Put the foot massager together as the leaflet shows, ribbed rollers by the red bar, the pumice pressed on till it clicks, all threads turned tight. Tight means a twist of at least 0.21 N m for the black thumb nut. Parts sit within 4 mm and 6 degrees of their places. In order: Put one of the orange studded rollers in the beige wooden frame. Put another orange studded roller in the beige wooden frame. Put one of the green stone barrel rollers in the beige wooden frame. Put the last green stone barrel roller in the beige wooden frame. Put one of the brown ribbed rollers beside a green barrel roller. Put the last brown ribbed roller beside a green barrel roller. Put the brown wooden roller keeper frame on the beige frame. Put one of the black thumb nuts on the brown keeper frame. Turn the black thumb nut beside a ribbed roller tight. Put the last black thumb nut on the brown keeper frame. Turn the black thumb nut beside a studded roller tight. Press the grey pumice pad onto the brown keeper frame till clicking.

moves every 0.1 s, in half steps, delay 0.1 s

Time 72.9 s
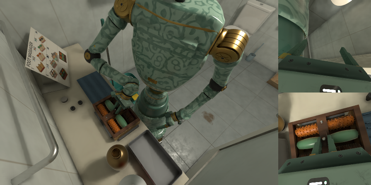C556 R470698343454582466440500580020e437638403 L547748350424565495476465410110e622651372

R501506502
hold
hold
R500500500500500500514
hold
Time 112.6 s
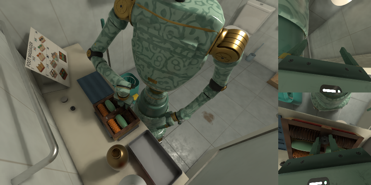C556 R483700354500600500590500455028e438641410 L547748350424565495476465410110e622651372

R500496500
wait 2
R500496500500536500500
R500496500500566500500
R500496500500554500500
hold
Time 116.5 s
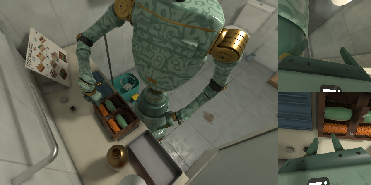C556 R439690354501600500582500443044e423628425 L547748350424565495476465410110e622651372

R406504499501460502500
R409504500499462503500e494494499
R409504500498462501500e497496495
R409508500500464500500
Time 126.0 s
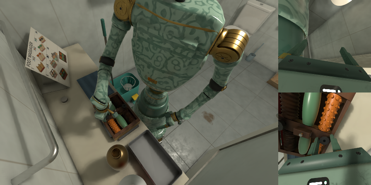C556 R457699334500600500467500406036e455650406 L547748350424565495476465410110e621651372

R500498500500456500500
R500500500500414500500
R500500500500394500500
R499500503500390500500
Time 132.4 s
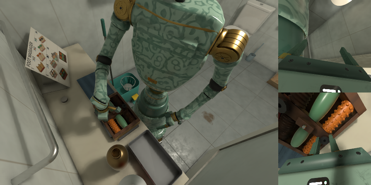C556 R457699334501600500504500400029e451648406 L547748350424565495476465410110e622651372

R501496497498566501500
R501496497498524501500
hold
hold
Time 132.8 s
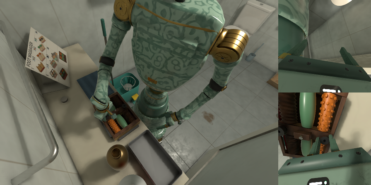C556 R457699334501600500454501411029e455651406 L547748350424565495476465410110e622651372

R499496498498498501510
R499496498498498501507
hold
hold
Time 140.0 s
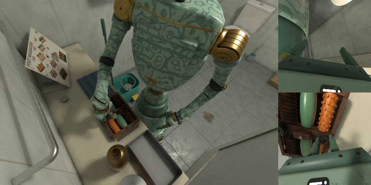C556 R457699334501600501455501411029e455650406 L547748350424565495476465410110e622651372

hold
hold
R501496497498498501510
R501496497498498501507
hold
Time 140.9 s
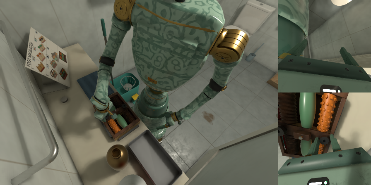C556 R457699334500600500457500410036e455650406 L547748350424565495476465410110e622651372

R500500500500394500500
R498500501502392499500
R501500502502392499500
R500500500500390500500
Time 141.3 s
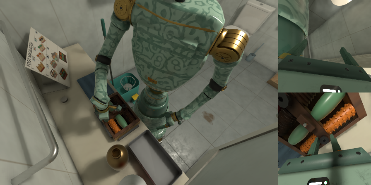C556 R457699334500600500524500403036e449647406 L547748350424565495476465410110e622651372

R500500500500390500500
R498498501502390499500
R501500502502392499500
R500500500500392500500
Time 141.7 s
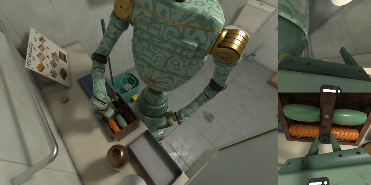C556 R457699334500600500587500451036e444644405 L547748350424565495476465410110e622651372

R500500500500390500500
R500498500502390499500
R500500500502390499500
R500500500500392500500
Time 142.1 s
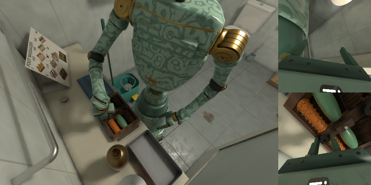C556 R457699334500600500598500520036e440641404 L547748350424565495476465410110e622651372

R501500502500390500500
R498498501500390500500e492492498
R500498500502392499500
R501500502502390499500
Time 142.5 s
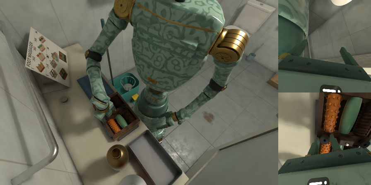C556 R457699334500600500545500589036e438639403 L547748350424565495476465410110e622651372

R500500500500390500500
R500500500500390500500
R500500500500392500500
R500498500500390500500
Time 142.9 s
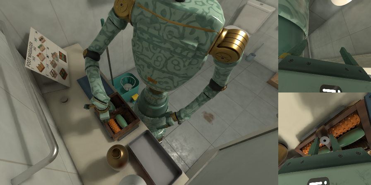C556 R458699334500600500466500594036e436636402 L547748350424565495476465410110e622651372

R500498500502390499500e494494499
R500500500502390499500
R500500500501392497500
R500500500499392498500
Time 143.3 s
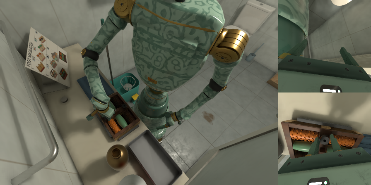C556 R457699334500600500409500541036e434635401 L547748350424565495476465410110e622651372

R501500502500390500500
R500498500500396500500
R500498500500434500500
hold
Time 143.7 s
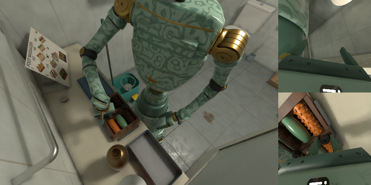C556 R458699334500600500404500472036e433633401 L547748350424565495476465410110e622651372

R499500503500496500500
R498500501500500500479
R500500500
hold
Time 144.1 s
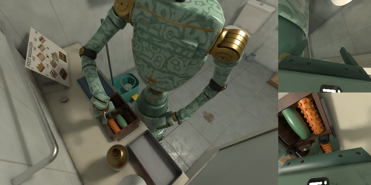C556 R457699334500600500411500454032e432632401 L547748350424565495476465410110e622651372

hold
R500500500500508500500
R500500500500544500500
R500500500500586500500
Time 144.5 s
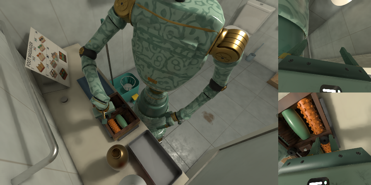C556 R457699334500600500409500459029e432632401 L547748350424565495476465410110e622651372

R500500500500606500500
R500500500500610500500e511514505
R500500500498610501500
R500500500498610501500
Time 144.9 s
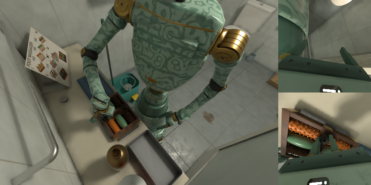C556 R457699334500600500403500524029e434634401 L547748350424565495476465410110e622651372

R500498500498610501500
R500498500500610500500
R500498500500610500500
R500498500498608501500
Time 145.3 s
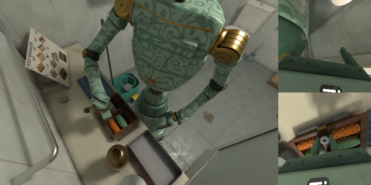C556 R458699334500600500451500587029e435636402 L547748350424565495476465410110e622652372

R500498500498610501500
R500498500498612501500e515514505
R500498500498610501500
R500498500498610501500
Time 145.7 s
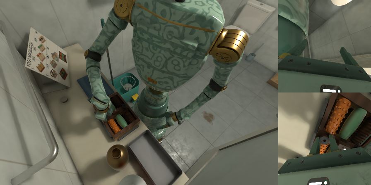C556 R457699334500600500538500593029e437638403 L547748350424565495476465410110e622651372

R500498500498610501500
R500498500498610501500
R500498500498610501500
R500498500498610501500
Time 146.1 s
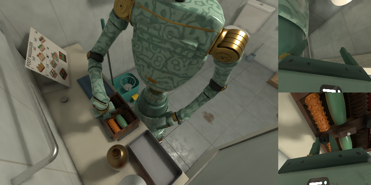C556 R457699334500600500593500536029e440641404 L547748350424565495476465410110e622651372

R500498500498610501500
R500498500498610501500
R500496500498610501500
R500496500498610501500e524518503
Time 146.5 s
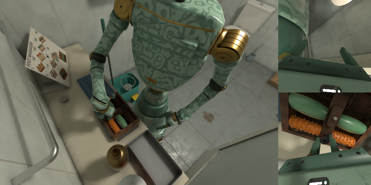C556 R457700334500600500595500467029e443643405 L547748350424565495476465410110e622651372

R502496499500610500500
R502496499500610500500
R502496499498610501500
R502496499498610501500
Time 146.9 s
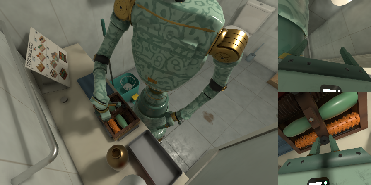C556 R457700334501600500532500405029e448647406 L547748350424565495476465410110e622651372

R502496499500608500500
R502496499500604500500
R502496499500566500500
R502496499500524500500
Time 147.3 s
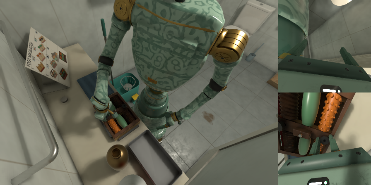C556 R457700334500600500459500409029e454650406 L547748350424565495476465410110e622651372

hold
hold
R501496497500500500510
R501496497500500500507
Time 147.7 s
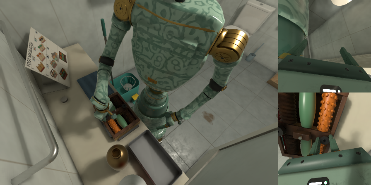C556 R457700334500600500455500411031e455650406 L547748350424565495476465410110e622651372

R500498500500492500500
R501500502500454500500
R501500502500414500500
R501500502500396500500
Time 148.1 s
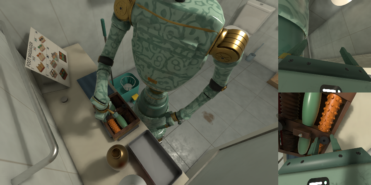C556 R457699334500600500468500405036e453650406 L547748350424565495476465410110e622651372

R498500501500392500500
R499500503502390499500
R498500501502390499500
R500500500500392500500
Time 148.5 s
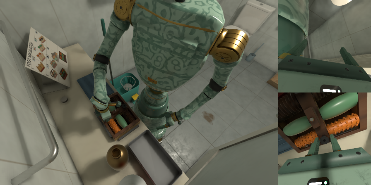C556 R457699334500600500553500415036e447646406 L547748350424565495476465410110e622652372

R500500500500392500500
R501500502500390500500
R500500500502392499500
R500500500502390499500
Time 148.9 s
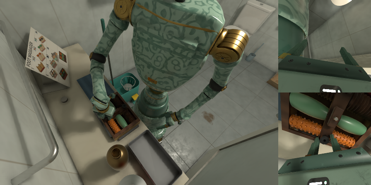C556 R458700334500600500598500479036e443643405 L547748350424565495476465410110e622651372

R500498500500390500500
R501498502500392500500
R500498500500392500500
R498500501500390500500
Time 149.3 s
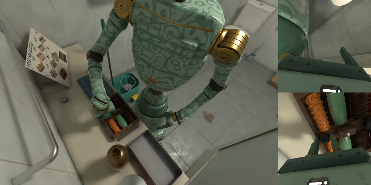C556 R458699334500600500582500557036e439640404 L547748350424565495476465410110e622651372

R500500500502390499500e493492497
R500500500502390499500
R500500500500392500500
R500500500500392500500
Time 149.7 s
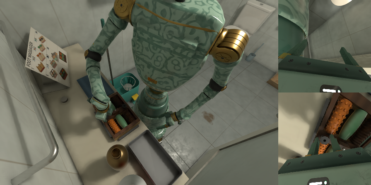C556 R457700334500600500516500599036e437638403 L547748350424565495476465410110e622651372

R501500502500392500500
R498498501500390500500
R500498500500390500500
R500500500502390499500
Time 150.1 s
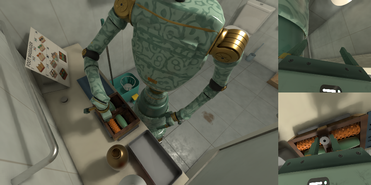C556 R457699334500600500440500580036e435636402 L547748350424565495476465410110e622651372

R500500500502390499500
R501500502500390500500e496496501
R501500502499390498500
R500500500502390499500
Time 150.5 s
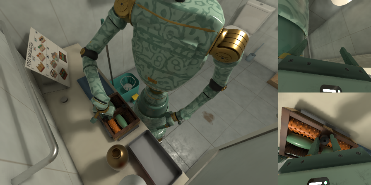C556 R458700334500600500401500512036e433634401 L547748350424565495476465410110e622651372

R499498498500398500500
R500498500500436500500
hold
hold
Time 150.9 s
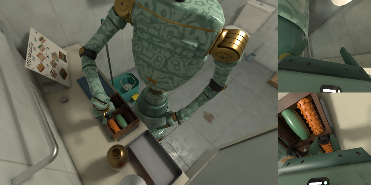C556 R457700334500600500411500454036e432632401 L547748350424565495476465410110e622651372

R500500500500500500479
hold
hold
hold
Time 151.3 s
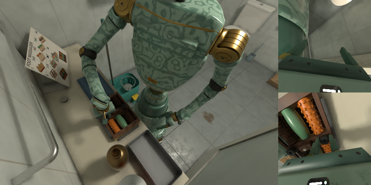C556 R457700334500600500411500454029e432632400 L547748350424565495476465410110e622651372

R500498500500508500500
R500498500500544500500
R500498500500584500500
R500498500500602500500
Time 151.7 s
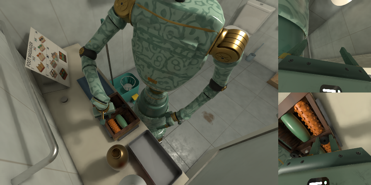C556 R457700334500600500404500474029e432633401 L547748350424565495476465410110e622651372

R500498500498606501500e510514508
R500498500498604501500
R500498500498606501500
R500498500498606501500
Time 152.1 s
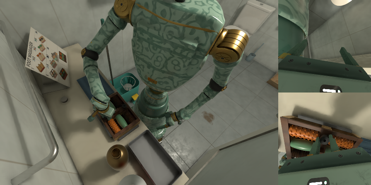C556 R457700334500600500409500540029e434635402 L547748350424565495476465410110e622651372

R500498500498606501500
R500498500498606501500
R500498500498606501500
R500498500498608501500
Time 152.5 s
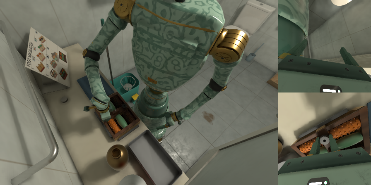C556 R457700334500600500472500596029e436637402 L547748350424565495476465410110e622651372

R500498500498606501500
R500498500500604500500
R500498500498606501500
R500498500498608501500e516514506
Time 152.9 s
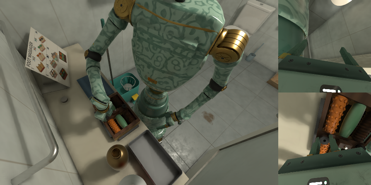C556 R457700334500600500548500588029e437638403 L547748350424565495476465410110e622651372

R500498500498606501500
R500498500498606501500
R500496500498606501500
R500496500498606501500
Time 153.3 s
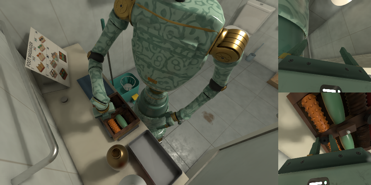C556 R457700334500600500593500538029e440641404 L547748350424565495476465410110e621651372

R500496500498604501500
R500496500498592501500
R500496500498580501500
R500496500500574500500
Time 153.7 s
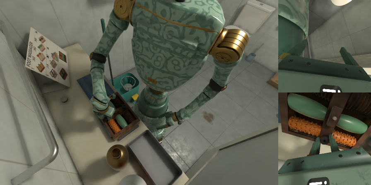C556 R457700334500600500591500459029e443643405 L547748350424565495476465410110e621651372

R502496499500574500500
R502498499500574500500
R503498501500568500500
R503498501500544500500
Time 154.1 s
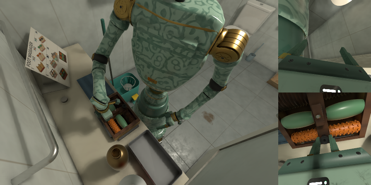C556 R457700334500600500558500418028e446645405 L547748350424565495476465410110e621651372

hold
hold
hold
R503498501500502500512
hold
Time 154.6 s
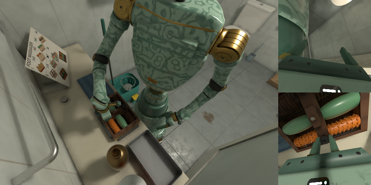C556 R457700334500600500548500412028e447646405 L547748350424565495476465410110e621651372

hold
hold
R500500500500480500500
R500498500500440500500
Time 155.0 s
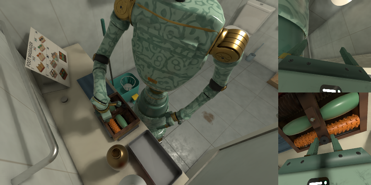C556 R458700334500600500547500412040e447646405 L547748350424565495476465410110e621651372

R498496501500412500500
R500498500500402500500
R500498500500402500500
R501496502502402499500e489492498
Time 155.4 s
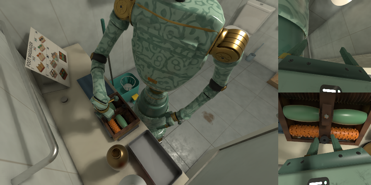C556 R457699334500600500581500442040e444644405 L547748350424565495476465410110e621651372

R501496502502402499500
R500498500500400500500
R498498501500402500500
R498496501500402500500
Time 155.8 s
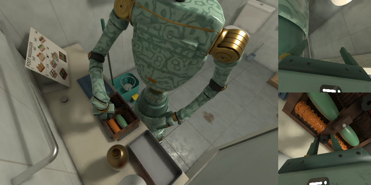C556 R457699334500600500598500520040e441641404 L547748350424565495476465410110e621651372

R498478501500422500500
R498450501500460500500
R482438509501482504522
R456450524504480509500
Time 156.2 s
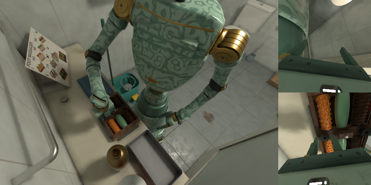C556 R457694334500600499574500567040e437638404 L547748350424565495476465410110e621651372

R435472536504470514500
R427490541504466517500
R424500541504466517500e476490544
R425502539504466517500
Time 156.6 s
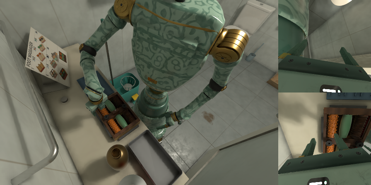C556 R445687340490600500559505581062e429633410 L547748350424565495476465410110e621651372

R425504539505466518500
R425502539505466518500
R425502539504464517500
R425502539502464518500
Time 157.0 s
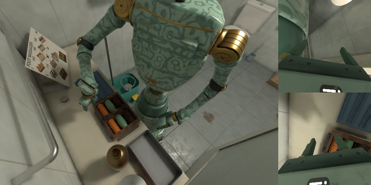C556 R431687348479598500539509592062e425630419 L547748350424565495476465410110e622652372

R427502538502466518500
R425502539504466517500
R425502539504464517500
R425502539502464518500
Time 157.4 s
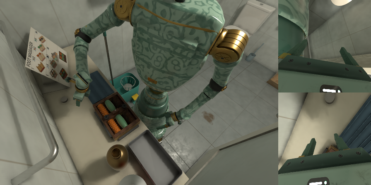C556 R413688357467594494510509599062e421624431 L547748350424565495476465410110e622652372

R427500538502464518500
R429500537504464517500
R428502536504464517500
R428504536502466518500
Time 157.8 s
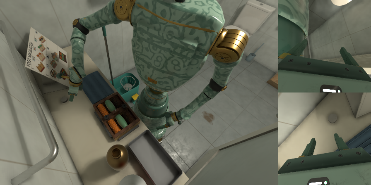C556 R400688364458590487485507599062e418616441 L547748350424565495476464410110e622652372

R434522534501468516500
R442550528502472513500
R459570517501482509500
R480568506499492503500
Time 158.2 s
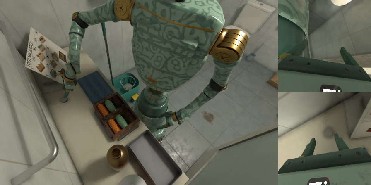C556 R383694372452585477459501591062e417611447 L547748350424565495476464410110e622652372

R496548501500498500500
R502522499
hold
hold
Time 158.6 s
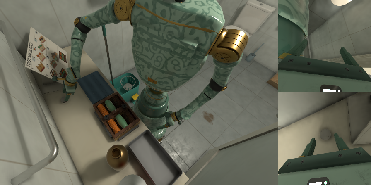C556 R380704373451584476455500589062e419617445 L547748350424565495476465410110e622652372

hold
hold
hold
R500500500
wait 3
R488516496
R474532493
